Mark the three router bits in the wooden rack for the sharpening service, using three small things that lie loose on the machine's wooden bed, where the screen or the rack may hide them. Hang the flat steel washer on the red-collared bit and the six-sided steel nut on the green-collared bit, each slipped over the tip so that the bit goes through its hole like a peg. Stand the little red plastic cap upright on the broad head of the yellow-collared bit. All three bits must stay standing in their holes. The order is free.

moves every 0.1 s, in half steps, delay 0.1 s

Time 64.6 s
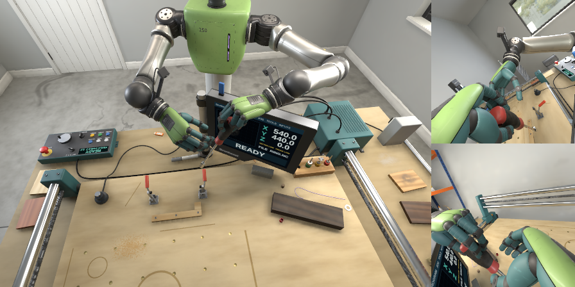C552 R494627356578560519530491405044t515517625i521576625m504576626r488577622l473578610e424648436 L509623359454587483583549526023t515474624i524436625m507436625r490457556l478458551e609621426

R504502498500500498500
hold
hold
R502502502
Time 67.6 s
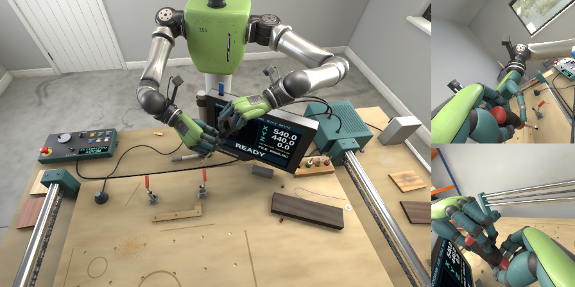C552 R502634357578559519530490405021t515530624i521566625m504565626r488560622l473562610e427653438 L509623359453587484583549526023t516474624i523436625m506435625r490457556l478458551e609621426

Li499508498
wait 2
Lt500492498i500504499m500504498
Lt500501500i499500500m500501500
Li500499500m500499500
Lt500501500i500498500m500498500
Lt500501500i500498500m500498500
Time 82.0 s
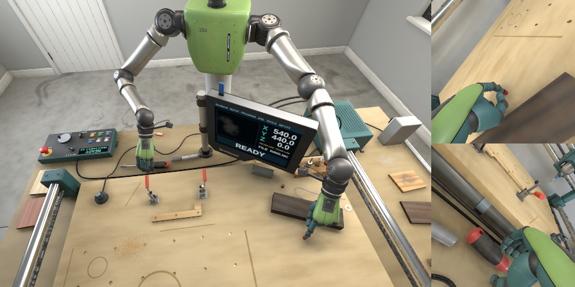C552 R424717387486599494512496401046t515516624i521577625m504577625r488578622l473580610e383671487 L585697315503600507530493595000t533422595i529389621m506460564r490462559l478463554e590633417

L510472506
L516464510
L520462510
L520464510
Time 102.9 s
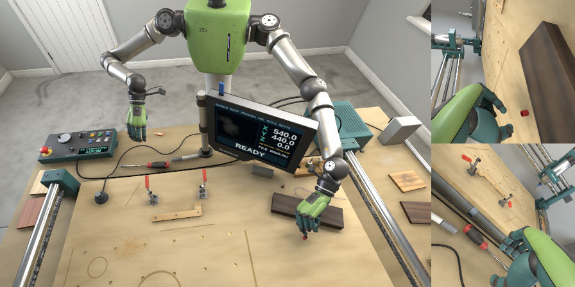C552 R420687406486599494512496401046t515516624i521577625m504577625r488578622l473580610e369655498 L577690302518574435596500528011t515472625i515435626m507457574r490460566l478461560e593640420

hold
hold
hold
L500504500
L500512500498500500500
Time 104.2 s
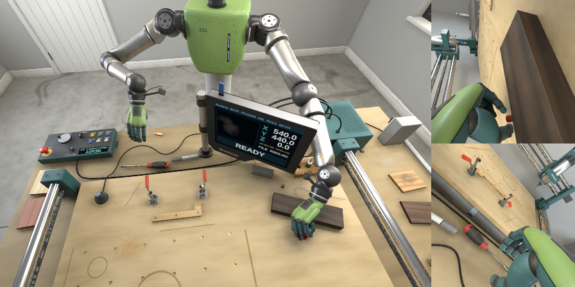C552 R420687406486599494512496401046t515516624i521577625m504577625r488578622l473580610e369655498 L577701302519573434596500528011t515472625i515435626m507457574r490460566l478461560e587645419

L502502500
hold
L500500500
hold
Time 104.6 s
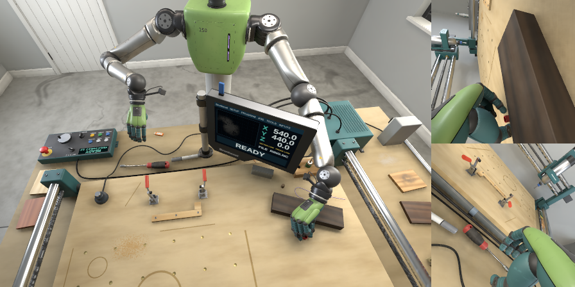C552 R420687406486599494512496401046t515516624i521577625m504577625r488578622l473580610e369655498 L577701302519573434596500527011t515472625i515435626m507457574r490460566l478461560e586645418

Lt500496500i500503500
Lt500494500i500506500
Lt500494500
Lt500495500i501506500
Lt500495500i501506500
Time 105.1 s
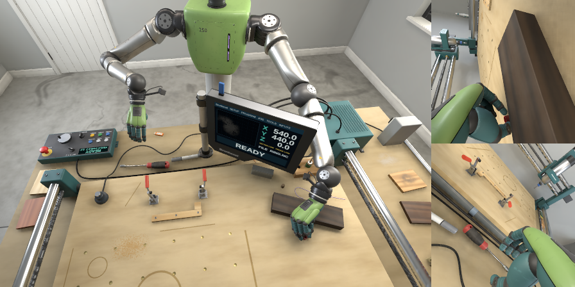C552 R420687406486599494512496401046t515516624i521577625m504577625r488578622l473580610e369655498 L577701302519573434596500528003t515466625i515440626m507457574r490460566l478461560e586645418

Lt500499499i500502499
Lt501495498i501505498m500500499r500500498l501500499
Lm500500497r500500497l501500497
Lt501494499i501506499
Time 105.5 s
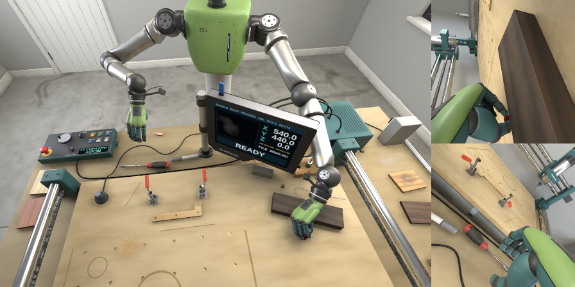C552 R420687406486599494512496401046t515516624i521577625m504577625r488578622l473580610e369655498 L577701302519573434596500528001t515465624i516442625m507457574r490460565l479461559e586645418

Lm500500497r500500497
Lm500500497l500499498
hold
Lm500500498r500499498
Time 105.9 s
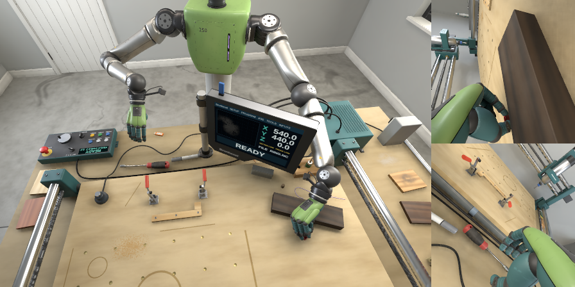C552 R420687406486599494512496401046t515516624i521577625m504577625r488578622l473580610e369655498 L577701302519573434596500528001t515465625i516442626m507456569r490459561l479460556e586645418

hold
L500500500
L500496500
L500490500
L502482500
L502474504500502500500
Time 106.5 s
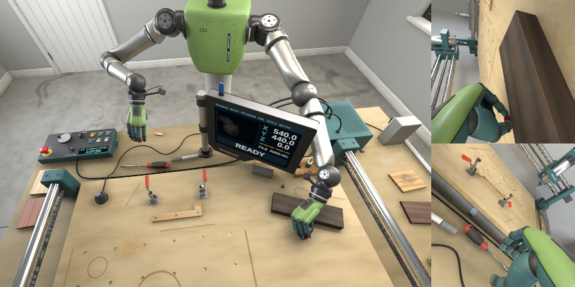C552 R420687406486599494512496401046t515516624i521577625m504577625r488578622l473580610e369655498 L577700302519573434596500528001t515465625i516442626m507456568r490459561l479460555e588644419

L504468510500506500500
L512464522500512500500
L518466534500518500500
L524472548500524500500
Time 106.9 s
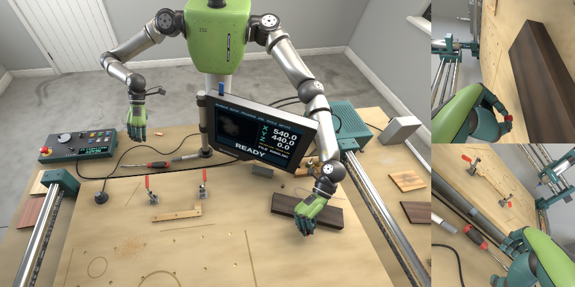C552 R420687406486599494512496401046t515516624i521577625m504577625r488578622l473580610e369655498 L578693305515573433598500521001t515465625i516442626m507456568r490459561l479460555e598642423

L528478556500530502500
L532480562500534502500
L534482566500534500500
L534484566500534500500
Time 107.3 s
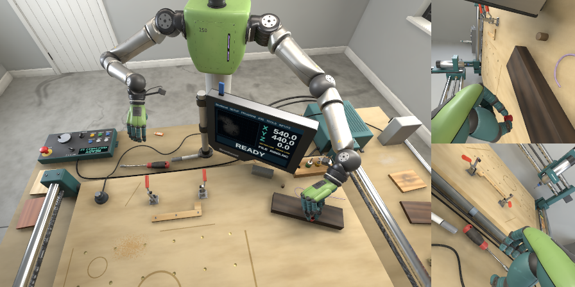C552 R420687406486599494512496401046t515516624i521577625m504577625r488578622l473580610e369655498 L584687317500572431600500499001t515465625i516442626m507456568r490459561l479460555e611641431

L534484568502536502500
L534484570502536502500
L536484572502536500500
L536482572500536500500
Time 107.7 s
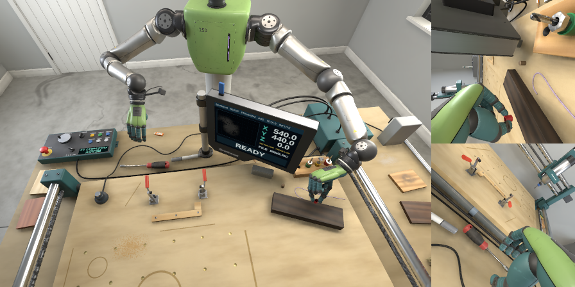C552 R420687406486599494512496401046t515516624i521577625m504577625r488578622l473580610e369655498 L591684333482573434596500474001t515465625i516442626m507456568r490459561l479460555e619639438

L532486570502534500500
L530486570502534500500
L532484568502534500500
L532484566502534502500
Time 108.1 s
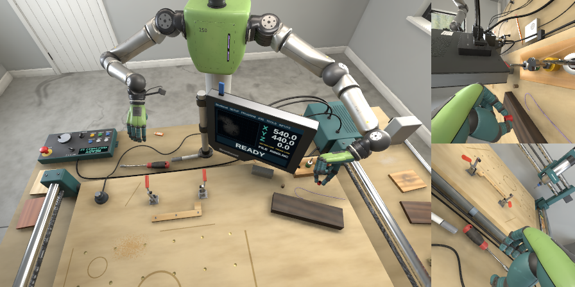C552 R420687406486599494512496401046t515516624i521577625m504577625r488578622l473580610e369655498 L597680348466573440587499450001t515465625i516442626m507456568r490459561l479460555e625637444

L530486566502534502500
L530488566502534500500
L530488564500534500500
L524496554502528500500
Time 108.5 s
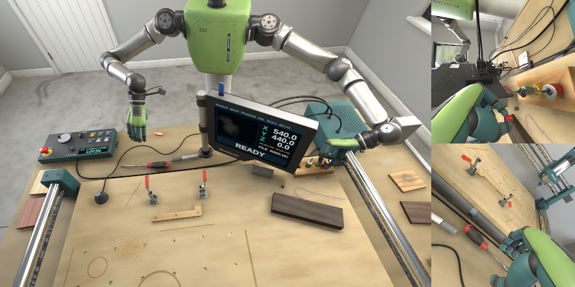C552 R420687406486599494512496401046t515516624i521577625m504577625r488578622l473580610e369655498 L603677363453573451572499430001t515465625i516442626m507456568r490459561l479460555e628635449

L520502544502524500500
L512510530502516500500
L506514516500508500500
L504512508500504500500
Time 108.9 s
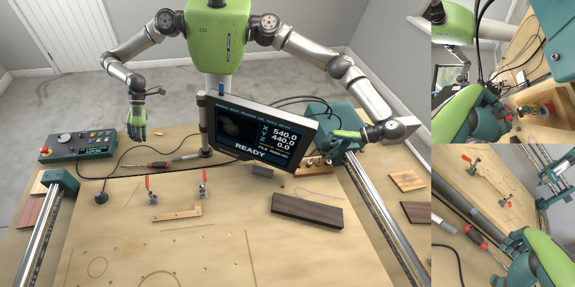C552 R420687406486599494512496401046t515516624i521577625m504577625r488578622l473580610e369655498 L606678372446573459560499420001t515465625i516442626m507456568r490459561l479460555e630635450

L502508502
hold
hold
hold
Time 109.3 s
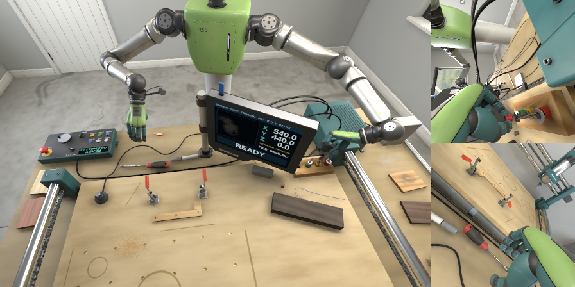C552 R420687406486599494512496401046t515516624i521577625m504577625r488578622l473580610e369655498 L607680373445573459559499420001t515465625i516442626m507456568r490459561l479460555e630635450

L500502500
L500504500
L502506500
L502506500502500502500
L500506500
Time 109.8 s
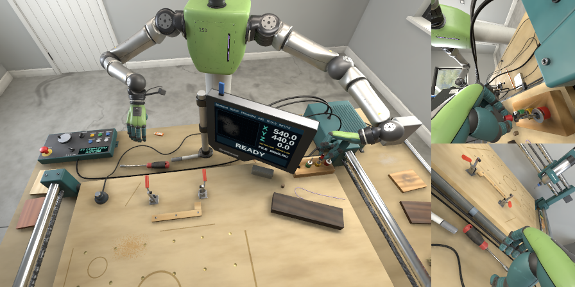C552 R420687406486599494512496401046t515516624i521577625m504577625r488578622l473580610e369655498 L607680373445573459559500420001t515465625i516442626m507456568r490459561l479460555e629635450

L500506500
hold
L500504500
L500502500
